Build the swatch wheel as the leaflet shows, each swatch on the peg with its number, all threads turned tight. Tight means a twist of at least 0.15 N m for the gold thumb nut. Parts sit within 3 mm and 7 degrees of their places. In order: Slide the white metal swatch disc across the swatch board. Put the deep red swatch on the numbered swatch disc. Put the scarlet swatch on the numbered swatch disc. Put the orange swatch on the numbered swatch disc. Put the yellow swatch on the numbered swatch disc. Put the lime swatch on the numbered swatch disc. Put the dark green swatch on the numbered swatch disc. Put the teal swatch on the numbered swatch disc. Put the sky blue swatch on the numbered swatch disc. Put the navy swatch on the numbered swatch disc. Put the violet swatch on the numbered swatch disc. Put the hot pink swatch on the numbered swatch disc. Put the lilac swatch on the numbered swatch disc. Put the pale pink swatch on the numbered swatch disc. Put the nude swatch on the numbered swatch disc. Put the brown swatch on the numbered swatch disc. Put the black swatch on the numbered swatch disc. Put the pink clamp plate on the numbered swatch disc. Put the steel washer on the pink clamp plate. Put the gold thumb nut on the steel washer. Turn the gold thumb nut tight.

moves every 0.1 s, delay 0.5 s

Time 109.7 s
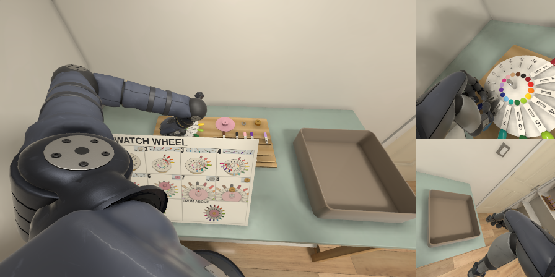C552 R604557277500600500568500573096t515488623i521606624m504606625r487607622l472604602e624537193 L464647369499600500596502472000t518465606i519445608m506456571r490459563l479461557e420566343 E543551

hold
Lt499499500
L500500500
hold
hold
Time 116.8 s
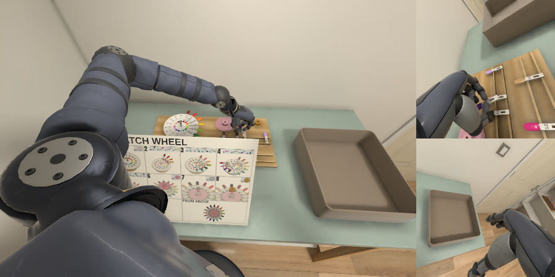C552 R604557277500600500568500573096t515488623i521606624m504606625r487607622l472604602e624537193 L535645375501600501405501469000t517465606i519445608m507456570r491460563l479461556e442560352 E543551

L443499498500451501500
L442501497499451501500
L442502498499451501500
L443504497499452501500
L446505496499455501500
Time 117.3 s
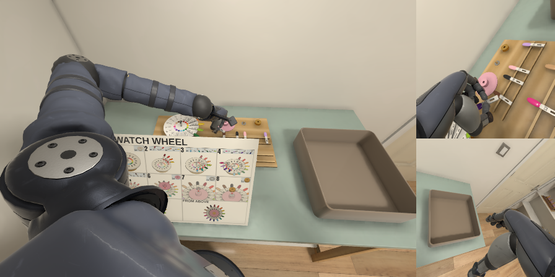C552 R604557277500600500568500573096t515488623i521606624m504606625r487607622l472604602e624537193 L507641375501600501456501410000t517465606i519445608m507456570r491460563l479461556e423561345 E543551

L452506497499461501500
L461506497499468501500
L473508498499477501500
L483508498499487501500
L492505498499494501500
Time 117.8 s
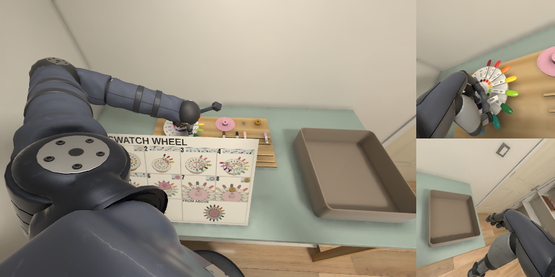C552 R604557277500600500568500573096t515488623i521606624m504606625r487607622l472604602e624537193 L478641374501600501538501407000t517465606i519445608m507456570r491460563l479461556e414561340 E543551

hold
hold
hold
hold
L500501500501498500500
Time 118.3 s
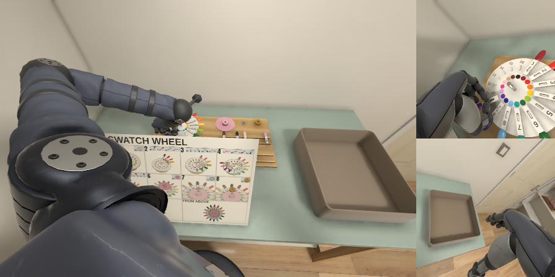C552 R604557277500600500568500573096t515488623i521606624m504606625r487607622l472604602e624537193 L459645372499600501580501440000t517465606i519445608m507456570r491460563l479461556e411560338 E543551

L500502499501497500500e504499503
L501503499500498500500
L501502500
L499502500
L498502500
L498501501
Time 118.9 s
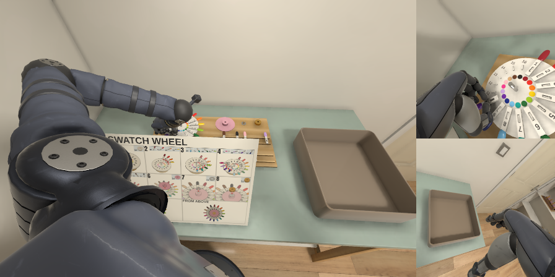C552 R604557277500600500568500573096t515488623i521606624m504606625r487607622l472604602e624537193 L459646372499600501581501442000t517465606i519445608m507456570r491460563l479461556e411560338 E543551

L498501501
L500501500
L501501499
L501501499
L501501499
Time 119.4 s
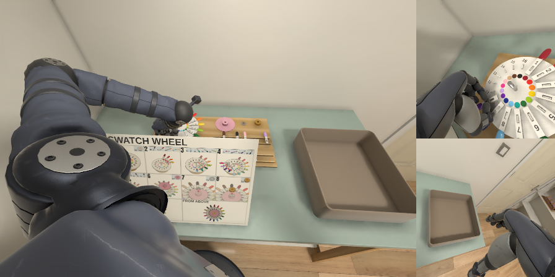C552 R604557277500600500568500573096t515488623i521606624m504606625r487607622l472604602e624537193 L459647372499600501582501443000t517465606i519445608m507456570r491460563l479461556e412560339 E543551

L501501500
L500501501
L500501502
L501501502
L501500501
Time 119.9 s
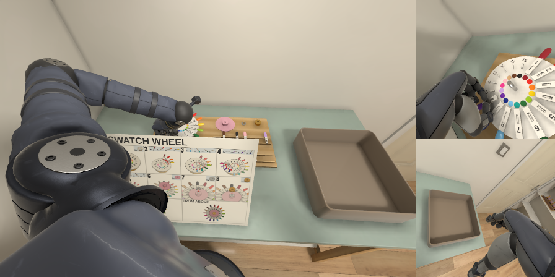C552 R604557277500600500568500573096t515488623i521606624m504606625r487607622l472604602e624537193 L459647372499600501582501443000t517465606i519445608m507456570r491460563l479461556e413560339 E543551

hold
hold
hold
Lt501498499
Lt500499500i500501500
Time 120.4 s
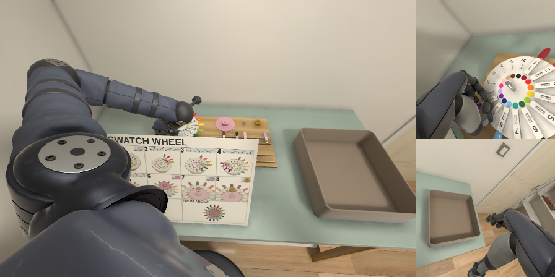C552 R604557277500600500568500573096t515488623i521606624m504606625r487607622l472604602e624537193 L459648373499600501582501443000t517465606i519445608m507456570r491460563l479461556e413561340 E543551

Lt500501500i500499500
Lt500503500i500498500
Lt500504500i500496500
Lt500501500i499495500m500500501r500500501l500500501
Lm500500502r500500502l500500502
hold
L500499500m500500502r500500502l500500502
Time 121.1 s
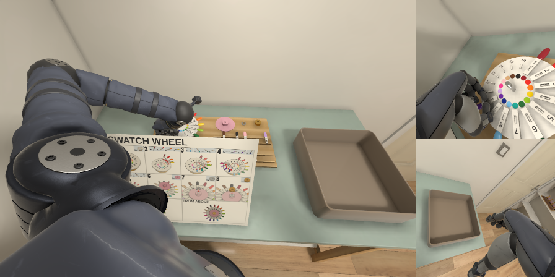C552 R604557277500600500568500573096t515488623i521606624m504606625r487607622l472604602e624537193 L459648373499600501582501443000t517465606i519445608m507456570r491460563l479461556e413561340 E543551

L501493502500503500500t501500500m500500502
L504485504500508500500
L510481507500518500500r499500501
L518481510500529500500
L528485509500539500500
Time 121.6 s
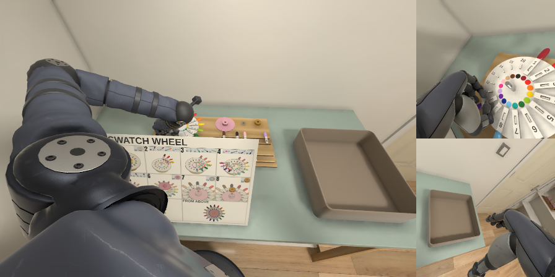C552 R604557277500600500568500573096t515488623i521606624m504606625r487607622l472604602e624537193 L459648373499600501582501443004t517467606i518440608m507456572r491460564l479461558e413561339 E543551

L536489505500545500500
L541495500500548499500
L545501495500549499500
L547506490501549499500
L549510487501549499500
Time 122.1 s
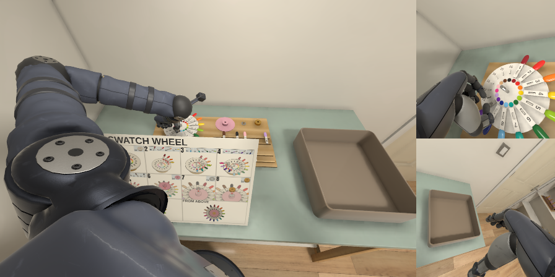C552 R604557277500600500568500573096t515488623i521606624m504606625r487607622l472604602e624537193 L464640376499600501563501423004t518467606i518440608m507456574r490460566l478461559e410558337 E543551

L550513483500549499500e513505510
L550516479499548499500e520506514
L547517477500546499500e525507516
L544518475500544499500
L538516474499540499500
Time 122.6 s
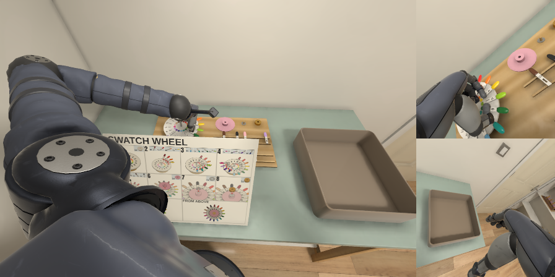C552 R604557277500600500568500573096t515488623i521606624m504606625r487607622l472604602e624537193 L487639375500600501478501403004t518467606i518439608m507456574r490460566l478461559e408557336 E543551

L531514475499535499500
L521512479500526499500
L512510485501517499500
L505506491500509499500
L501502497500503500500
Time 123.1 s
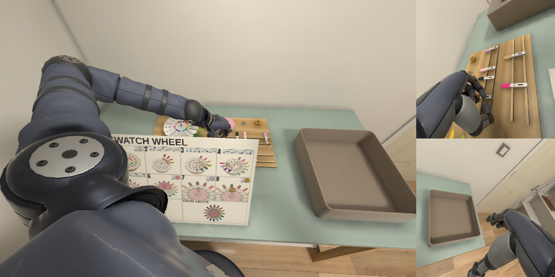C552 R604557277500600500568500573096t515488623i521606624m504606625r487607622l472604602e624537193 L513647364501600501410501457004t518467606i518439608m507456574r490460566l478461559e421561344 E543551

hold
hold
hold
R500500500
L500502499
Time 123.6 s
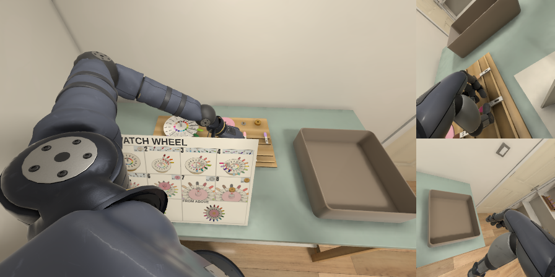C552 R604557277500600500568500573096t515488623i521606624m504606625r487607622l472604602e624537193 L523653354502600500400502499004t518467606i518439608m507456574r490460566l478461559e432562349 E543551

L500508499499501500500
L500512499
L500510499
L499506500
hold
L500501499
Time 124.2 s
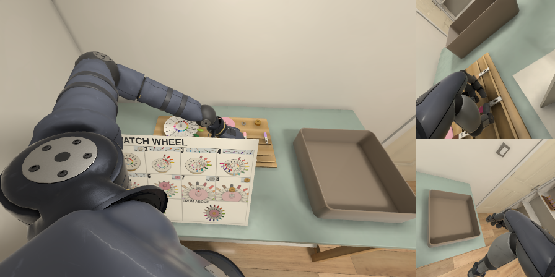C552 R604557277500600500568500573096t515488623i521606624m504606625r487607622l472604602e624537193 L523654354502600500400502500004t518467606i518439608m507456574r490460566l478461559e433562349 E543551

hold
hold
hold
Lt500498500i501503499
L500499500t500495500i501506499
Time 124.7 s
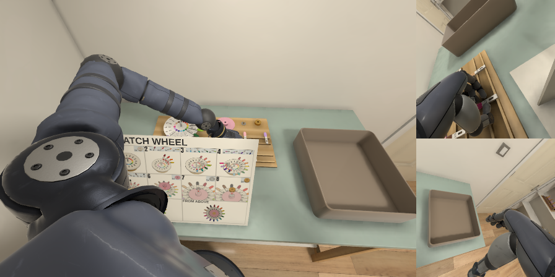C552 R604557277500600500568500573096t515488623i521606624m504606625r487607622l472604602e624537193 L523658353502600499400502500004t518467606i518439608m507456574r490460566l478461559e434564350 E543551

hold
Li501505500
Lt500502499i500501499
Lt500501499m500500499r500500499l501500499
Lt500499499i500502499m500500498r500500498l501500498
Lm500500497r500500497
Ll500500498
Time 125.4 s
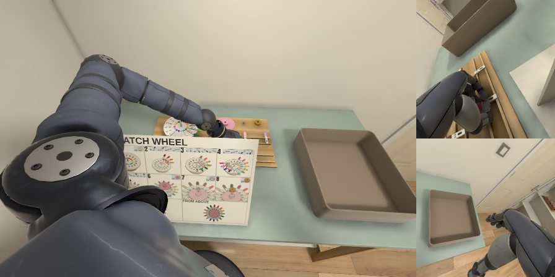C552 R604557277500600500568500573096t515488623i521606624m504606625r487607622l472604602e624537193 L523658353502600499400502500000t518464607i519444608m507456574r490460566l478461559e434564350 E543551

L500499500i500502499
Lt500499499m500500499r500499499
L499495501500499500500
L499490501
L497491502500497500500
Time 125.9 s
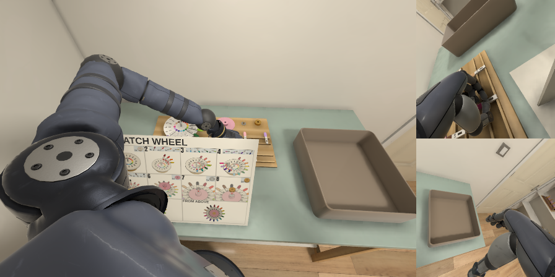C552 R604557277500600500568500573096t515488623i521606624m504606625r487607622l472604602e624537193 L523658353502600499400502500000t518465606i519445608m507456572r490460564l479461558e434564350 E543551

L494494505500495500500
L491494507500493500500
L488493509500490500500
L484493510500488500500
L481491512500486500500
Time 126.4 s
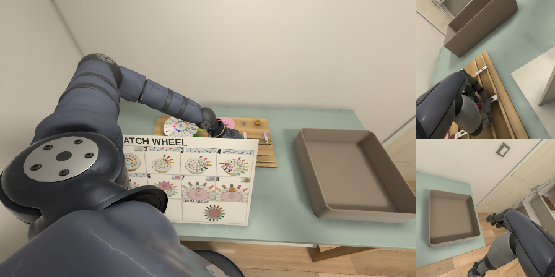C552 R604557277500600500568500573096t515488623i521606624m504606625r487607622l472604602e624537193 L523656353502600500400502500000t517465606i519445608m507456570r490459562l479461557e433563349 E543551

L477489514500484500500
L473488514500482500500
L467487515500478500500
L460486517500474500500
L453485518500471500500
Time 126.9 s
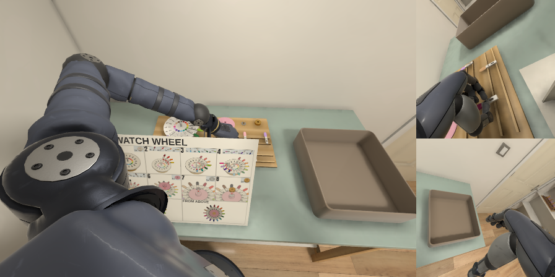C552 R604557277500600500568500573096t515488623i521606624m504606625r487607622l472604602e624537193 L517652358502600500401502484000t517465606i519445608m507456570r490459562l479461557e426562347 E543551

L449486518500469500500
L447488518500467500500
L446490517500466500500
L446494516500465501500e482492480
Re500501501 L448499516500465501500e487497484
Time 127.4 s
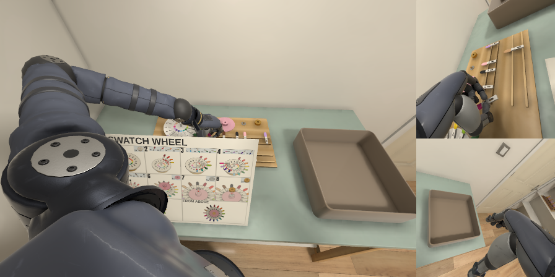C552 R604557277500600500568500573096t515488623i521606624m504606625r487607622l472604602e624537193 L503646365502600500413502452000t517465606i519445608m507456570r490459562l479461557e410558338 E543551

L455505516500467500500
L464510515500470500500
L476515511500477501500
L488515508500485501500
L495511504500492501500
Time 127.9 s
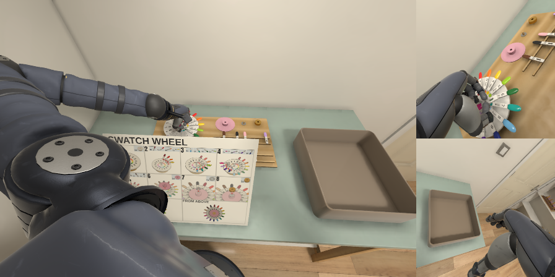C552 R604557277500600500568500573096t515488623i521606624m504606625r487607622l472604602e624537193 L471638376501600502464502407000t517465606i519445608m507456570r490459562l479461557e397550325 E543551

hold
hold
hold
hold
hold
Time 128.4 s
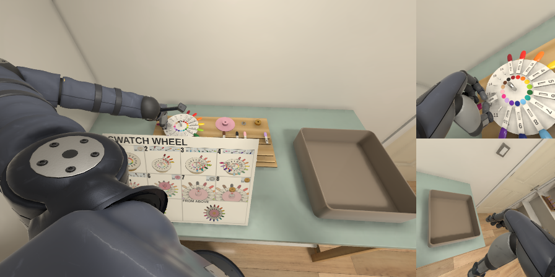C552 R604557277500600500568500573096t515488623i521606624m504606625r487607622l472604602e624537193 L454643383500600503510503401000t517465606i519445608m507456570r490459562l479461557e397551326 E543551

L501500500
hold
hold
L500502499500499500500
L500504498500498499500
hold
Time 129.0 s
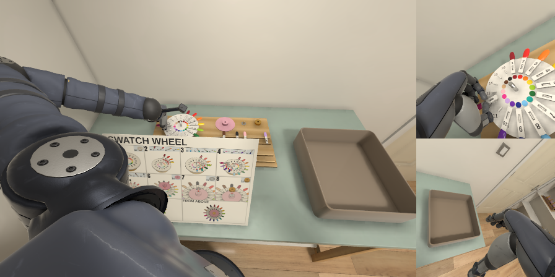C552 R604557277500600500568500573096t515488623i521606624m504606625r487607622l472604602e624537193 L453645384499600503514503401000t517465606i519445608m507456570r490459562l479461557e398552326 E543551

L499502500
L499502500
L500502501
hold
L500501501
L500501500
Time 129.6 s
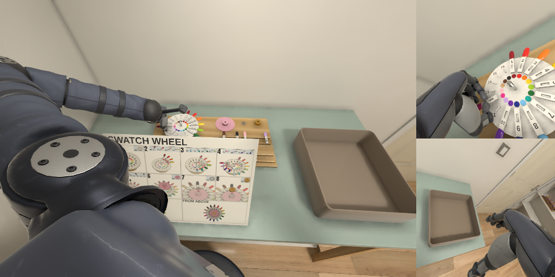C552 R604557277500600500568500573096t515488623i521606624m504606625r487607622l472604602e624537193 L453646383500600503516503401000t517465606i519445608m507456570r490459562l479461557e398552327 E543551

L500501499
L500501498
hold
L501500500
hold
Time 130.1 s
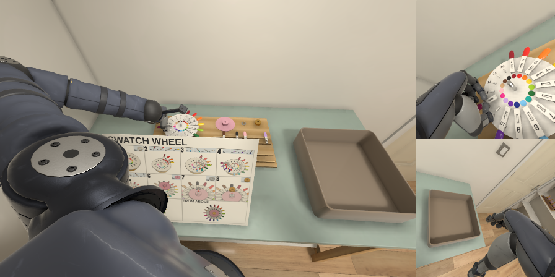C552 R604557277500600500568500573096t515488623i521606624m504606625r487607622l472604602e624537193 L453647384500600503516503401000t517465606i519445608m507456570r490459562l479461557e399552327 E543551

L502501501
hold
hold
hold
hold
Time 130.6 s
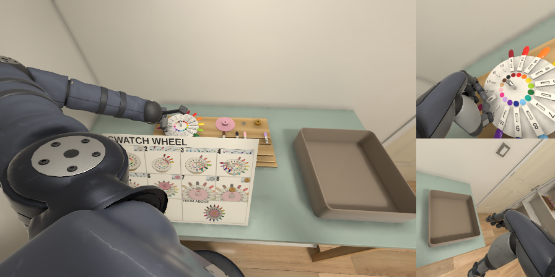C552 R604557277500600500568500573096t515488623i521606624m504606625r487607622l472604602e624537193 L453647383500600503516503401000t517465606i519445608m507456570r490459562l479461557e399552327 E543551

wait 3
Lt500499500i500501499
Lt500499500i500501500
Lt500502500i500498500
Lt500503500i500497500
hold
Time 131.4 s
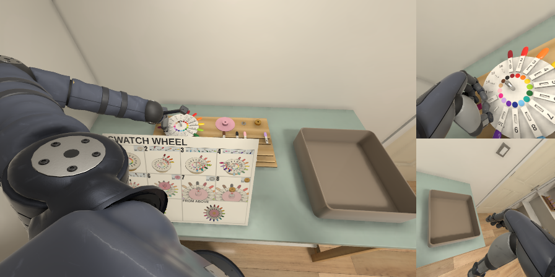C552 R604557277500600500568500573096t515488623i521606624m504606625r487607622l472604602e624537193 L454648384500600503516503401000t517465606i519445608m507456570r490459562l479461557e399553328 E543551

Lt500501500i499496500m500500502r500500502l500500501
L500495500t500499500m500500503l500500502
L501487500r500500502
L508480499500504500500m499500502r500500502
L521477498500510500500l501500501
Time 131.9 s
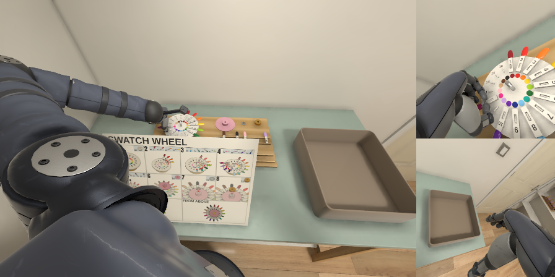C552 R604557277500600500568500573096t515488623i521606624m504606625r487607622l472604602e624537193 L454648384500600503516503401002t517467606i519443608m507456570r490459562l479461557e399553328 E543551

L535480497500516500500r500501501
L548487496500522500500
L556494496500525500500
L559499495500526500500
L558502495500527500500
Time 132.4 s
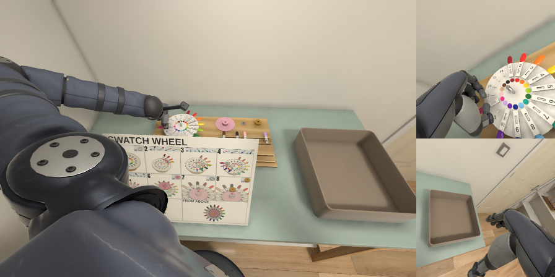C552 R604557277500600500568500573096t515488623i521606624m504606625r487607622l472604602e624537193 L455643383500600503514503401003t517467606i518440608m507456573r490459565l478461559e398552326 E543551

L558504495500527500500e528509523
L558506495500526500500e533507524
L558507496500526500500e536508523
L558508495500526500500e540507522
L557509495500526499500
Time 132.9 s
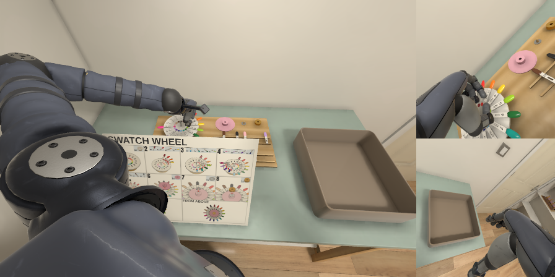C552 R604557277500600500568500573096t515488623i521606624m504606625r487607622l472604602e624537193 L485637381501600502467502405003t517467606i518440608m506456574r490460566l479461559e405554333 E543551

L557510496500527499500
L557512495500527500500
L555511495500525500500
L551511496500523499500
L547511497501522499500
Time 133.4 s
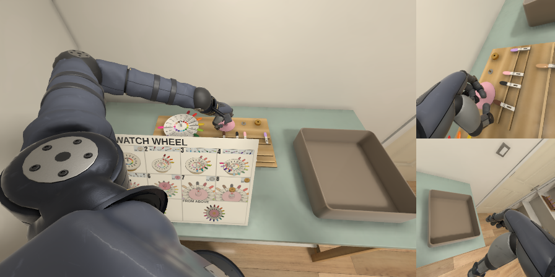C552 R604557277500600500568500573096t515488623i521606624m504606625r487607622l472604602e624537193 L518641378501600501425502434003t517467606i518440608m506456574r490460566l479461559e424559346 E543551

L542512497501520500500
L536512497500517500500
L526511497500512499500
L515510498500507499500
hold
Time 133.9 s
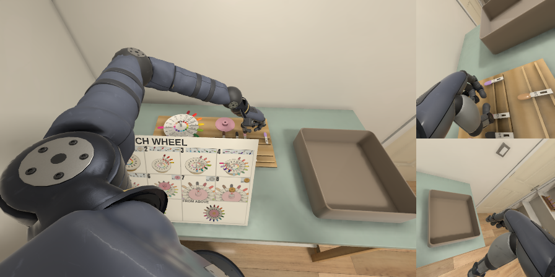C552 R604557277500600500568500573096t515488623i521606624m504606625r487607622l472604602e624537193 L548648375502600500403502476003t517467606i518440608m506456574r490460566l479461559e452562354 E543551

hold
L500500500501500500500
L500500500
hold
hold
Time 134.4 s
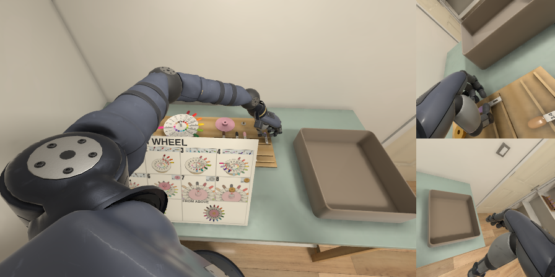C552 R604557277500600500568500573096t515488623i521606624m504606625r487607622l472604602e624537193 L563654374502600499400502499003t517467606i518440608m506456574r490460566l479461559e470573352 E543551

L500506500
L500511500500501500500
L500511500
L500507500
L500503500
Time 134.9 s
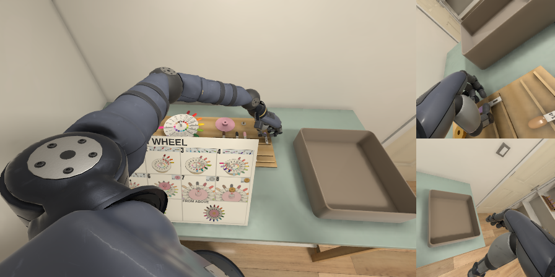C552 R604557277500600500568500573096t515488623i521606624m504606625r487607622l472604602e624537193 L563653374502600500400502500003t517467606i518440608m506456574r490460566l479461559e470573351 E543551

hold
L500500500
hold
Lt500496500i500504500
Lt500495500i500505500
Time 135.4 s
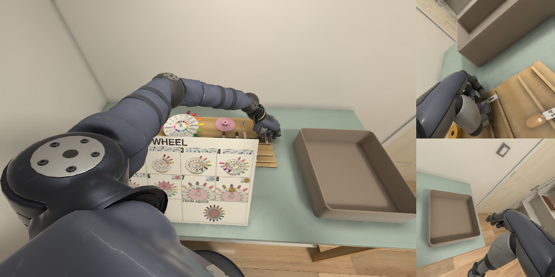C552 R604557277500600500568500573096t515488623i521606624m504606625r487607622l472604602e624537193 L563658374502600500400502500003t517467606i518440608m506456574r490460566l479461559e471576350 E543551

hold
Li501505500
Lt500502499i500502499
Lt500501499m500500499r500499498l500500499
Lt500499498i500502498m500500498l500500498
Lt500499499m500500497r500500497
Lr500500498l500500498
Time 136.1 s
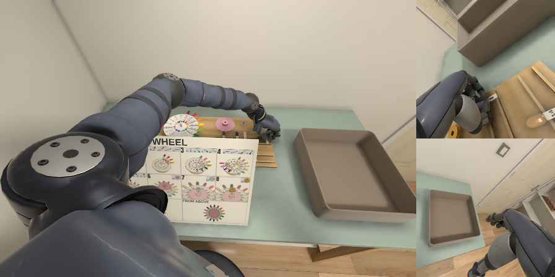C552 R604557277500600500568500573096t515488623i521606624m504606625r487607622l472604602e624537193 L563658374502600500400502500000t517463607i518443608m506457574r490460566l479461559e472576350 E543551

hold
L500498500m500500499
L499493500
L498488500500499500500e498488505
L495488500500497500500e494486505
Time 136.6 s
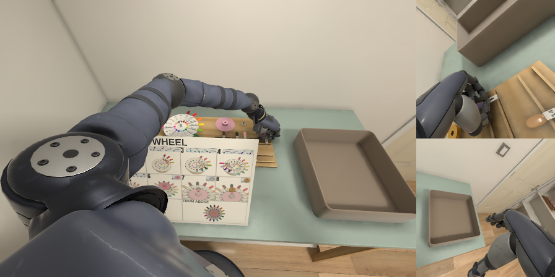C552 R604557277500600500568500573096t515488623i521606624m504606625r487607622l472604602e624537193 L563658374502600500400502500000t517465606i519444608m506456571r490460563l479461557e471576350 E543551

L491491500500495500500
L487492500500493500500
L484492501500491500500
L480492501500489500500
L476492500499487500500
